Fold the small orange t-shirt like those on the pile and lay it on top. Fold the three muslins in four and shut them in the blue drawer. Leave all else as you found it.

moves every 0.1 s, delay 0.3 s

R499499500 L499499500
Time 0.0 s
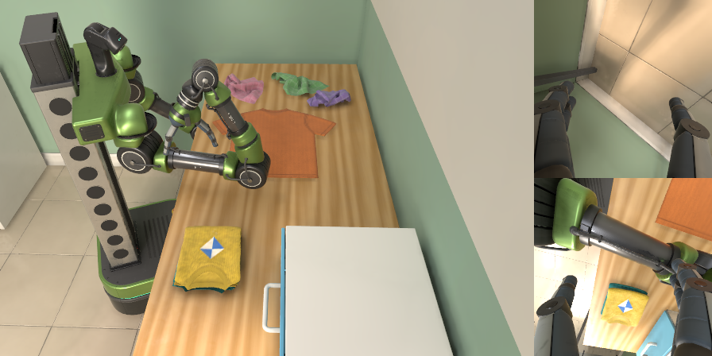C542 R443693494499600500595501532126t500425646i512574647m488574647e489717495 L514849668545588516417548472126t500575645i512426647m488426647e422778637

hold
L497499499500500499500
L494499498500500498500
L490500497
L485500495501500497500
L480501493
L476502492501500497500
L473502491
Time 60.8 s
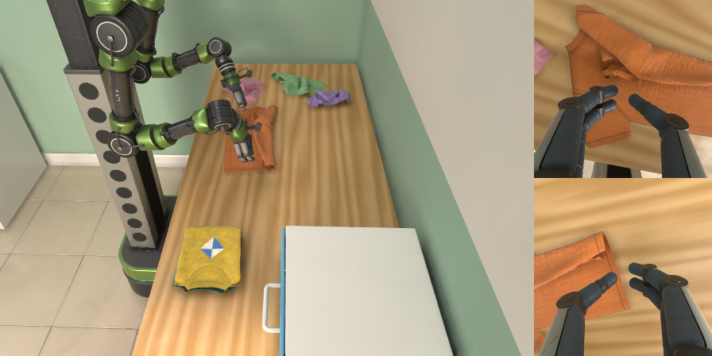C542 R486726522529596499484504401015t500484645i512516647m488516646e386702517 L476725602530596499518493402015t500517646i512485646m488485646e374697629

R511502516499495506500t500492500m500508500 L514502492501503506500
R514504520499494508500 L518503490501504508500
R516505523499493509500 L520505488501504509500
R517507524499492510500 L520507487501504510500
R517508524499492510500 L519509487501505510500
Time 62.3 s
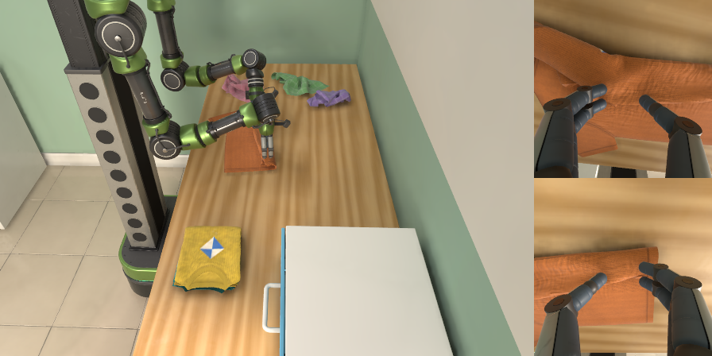C542 R500737542501600500507500400044t500469646i512530647m488530647e418703516 L492737590501600500505500400044t500531646i512470647m488470647e409704625

R505501500 L508501500
R509500500 L512500500
R512500500 L516500501
R514500500 L519500501
R514500501 L521500501
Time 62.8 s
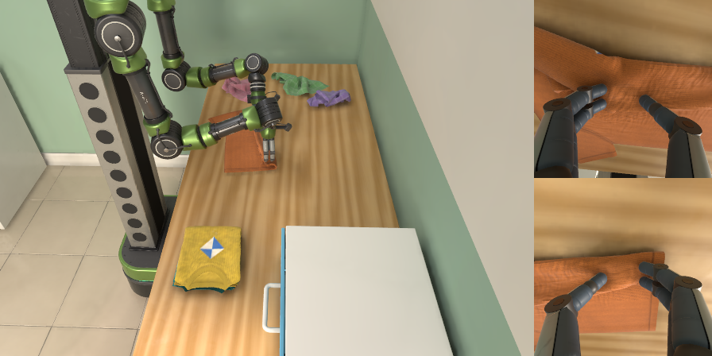C542 R502740543500600500509500400044t500469646i512530647m488530647e419703516 L493740589500600500505500400044t500531646i512470647m488470647e410704625

R515500501 L521501501
R515500501 L521500501
R515500501 L520500501
R515500501 L520500501
R515500500 L521500501
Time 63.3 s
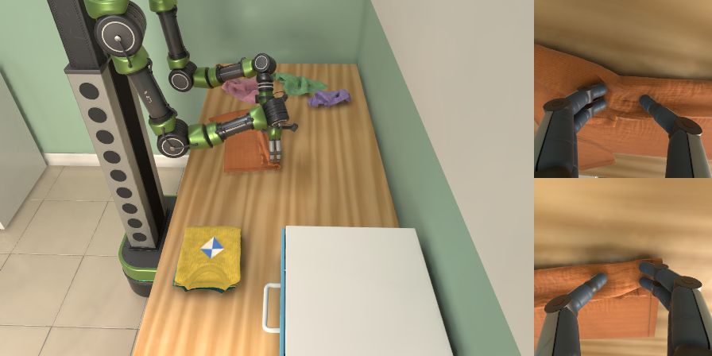C542 R507741543500600500509500400044t500469646i512530647m488530647e425702517 L501740590500600500505500400044t500531646i512470647m488470647e418704623

R515500500 L521501501
R515500500 L521500501
R515500501 L521500501
R515500501 L521500501
R515500501 L521500501
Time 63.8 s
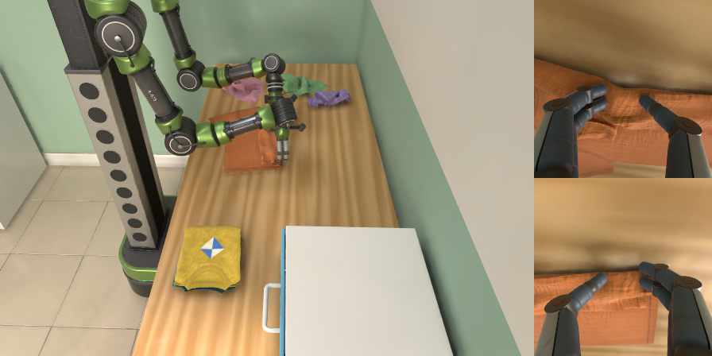C542 R514741543500600500508500400044t500469646i512530647m488530647e431700517 L510741590500600500505500400044t500531646i512470646m488470647e426702622

R515500501 L520500501
R514500501 L519500501
R512499500 L517500501
R509499500 L513499501
R506499500 L508499500
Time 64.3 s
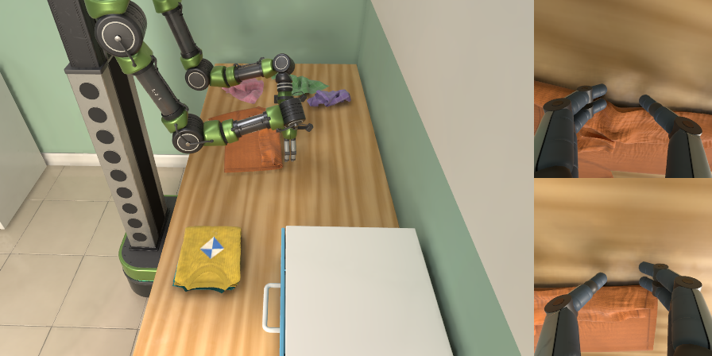C542 R521741544500600500509500400044t500469646i512530647m488530647e437698518 L519741590500600500505500400044t500531646i512470646m488470647e434701621

L504499500
hold
hold
hold
R499495500500500499500 L499496500500500498500
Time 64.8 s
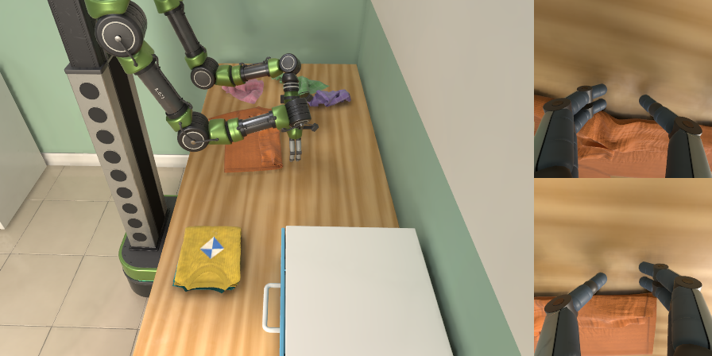C542 R525741544500600500508500400044t500469646i512530647m488530647e441697518 L525741591500600500505500400044t500531646i512470646m488470647e439699620

R499490500500500497500 L499491500500500497500
R498482500500500493500 L498482500500500494500
R496476500500500490500 L497474500499500491500
R492472499500501488500 L494470500499500489500
R486471498500502487500 L490470500499500488500
R478474497500503488500 L483473501500500488500
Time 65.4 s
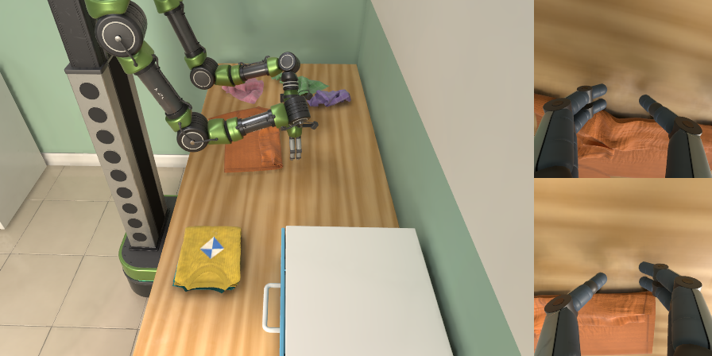C542 R525740544502600500508500400044t500469646i512530647m488530647e440697518 L525740591502600500505500400044t500531646i512470646m488470647e438699621

R471478496500503489500 L475476501500500488500
R467482495500503490500 L470481501500500489500
R467486494500502492500 L469485501500500490500
R472491495500501494500 L474490501500500493500
R480495497500501496500 L481494501500500495500
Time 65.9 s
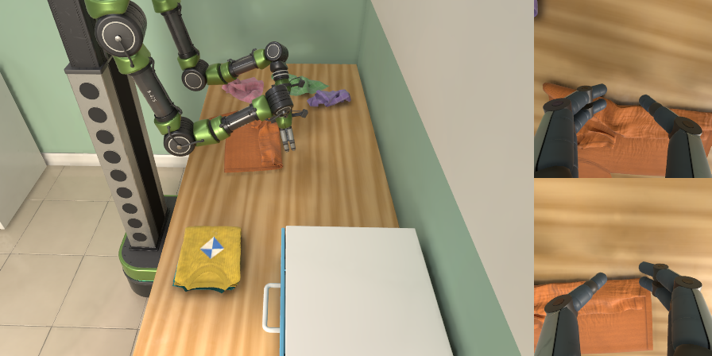C542 R519728543521598499505498400044t500469646i512530647m488530647e427701517 L520727591519598499505498400044t500531646i512470646m488470647e428702622

R489498498 L490497500
hold
L498499500
hold
hold
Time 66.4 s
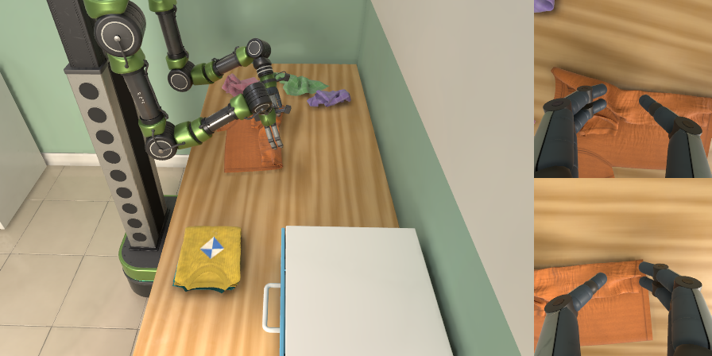C542 R509724541529596499503498400044t500469646i512530647m488530647e414703516 L511723591529596499505498400044t500531646i512470646m488470647e415704624

hold
hold
R498500501 L498500501500501501500
R496501502500499502500 L495502501500501503500
R493503503500498505500 L491504503500502505500
R492505504500497508500 L487507505501503507500
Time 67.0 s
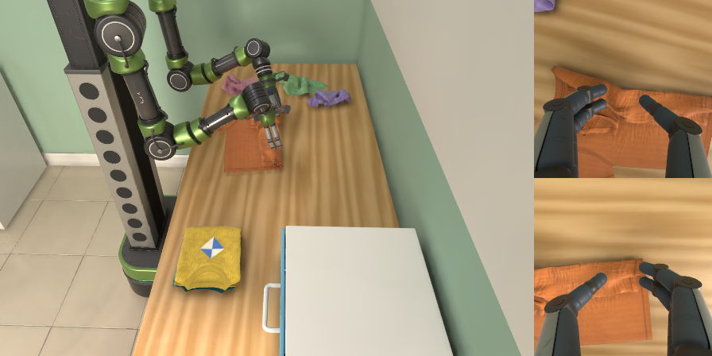C542 R509724541529596499503498400044t500469646i512530647m488530647e414703515 L511723591530595499505498400044t500531646i512470646m488470647e415704624

R491508505500496510500 L485510506501504509500
R491511505500495511500 L485513507501505511500
R492514506500495512500 L486516506501505512500
R493516506500495512500 L487518506502505512500
R495519506499495511500 L489519506502506512500
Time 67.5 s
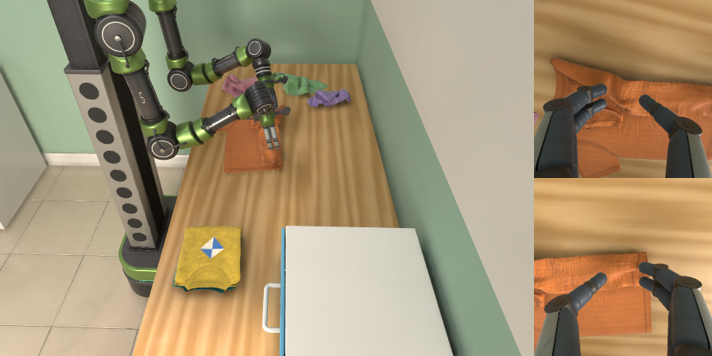C542 R506727543520598500507498400044t500469646i512530647m488530647e416703516 L506726593521598499501499400044t500531646i512470646m488470647e415704624

R496521506499494510500 L490521506501506511500
R498523506500494508500 L493522505501506509500
R498524504500495506500 L495523503500505506500
R499520502 L497520501
R499515501 L499515501
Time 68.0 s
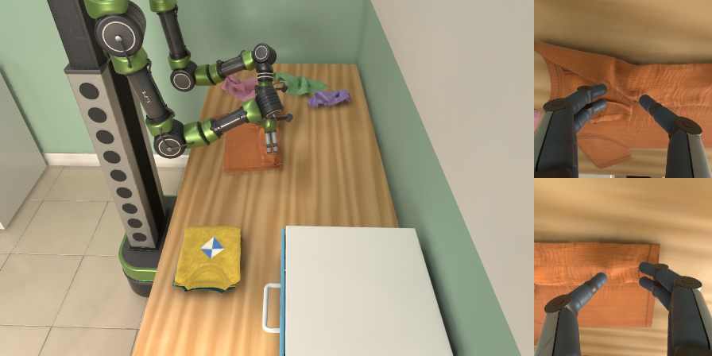C542 R504734545504600500515499401044t500469646i512530647m488530647e421702517 L501734595504600500493500400044t500531646i512470646m488470647e418703624

R500508500 L500508500
R502504500 L503503500
R507501499500500500500 L507501500
R511500499 L511500500
R514500499 L515500500
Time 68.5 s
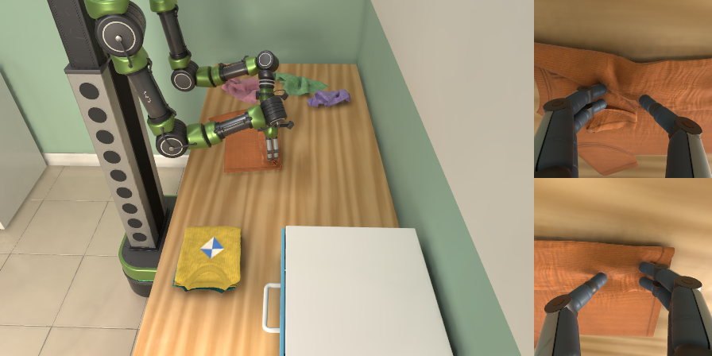C542 R504741546500600500518500402044t500469646i512530647m488530647e423702517 L501741596500600500489500401044t500531646i512470646m488470647e419703624

R516500499 L517500500
R518500499 L518500501
R518500499 L518500501
R518499499 L519499501
R518499499 L519500500
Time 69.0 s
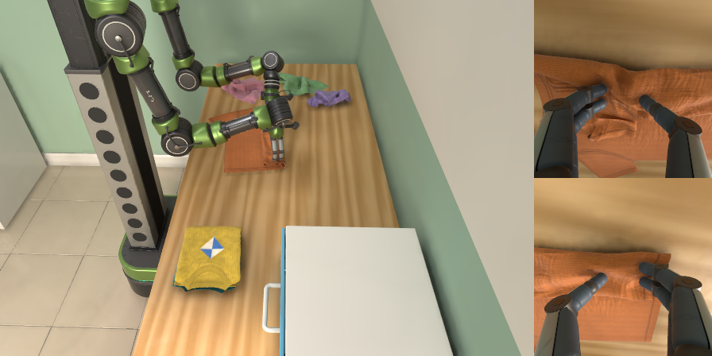C542 R509742546500600500518500402044t500469646i512530647m488530647e427701517 L506741596500600500489500401044t500531646i512470646m488470647e423703623

R518499499 L519500500
R518500499 L519500500
R518500499 L519500500
R518500499 L518500500
R517499500 L517500500
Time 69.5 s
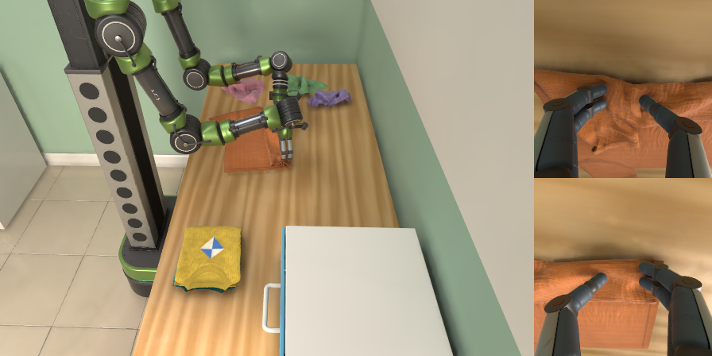C542 R517742545500600500518500402044t500469646i512530647m488530647e434699518 L515742596500600500489500401044t500531646i512470646m488470647e431701623

R515499500 L515500501
R511499500 L511499501
R507499500 L507498500
R504494500500501498500 L505495500500500499500
R502489500500502496500t500497500i500504500m500504500 L503490500500499497500
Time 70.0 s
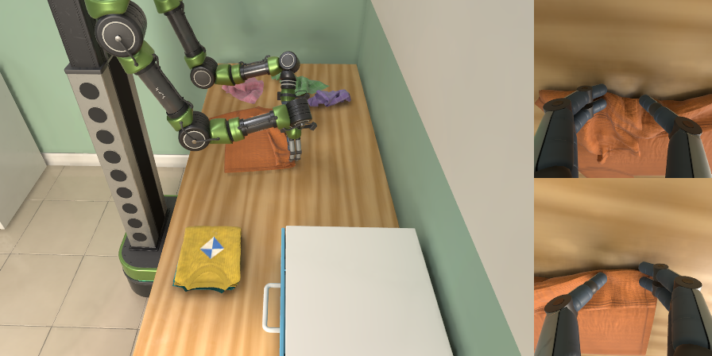C542 R524742545500600500518500402044t500469646i512530647m488530647e442697518 L522742596500600500490500401044t500531646i512470646m488470647e438699622

R501479500500504493500t500492500i500508500m500508500 L502482500500497493500
R499472499500506490500 L500475500500495490500t500504500i500496500m500496500
R494468496501508488500 L496470499499493489500t500508500i500492500m500492500
R486469492501510487500 L491468498498492488500t500507500
R476472488502511488500 L483470496498492488500
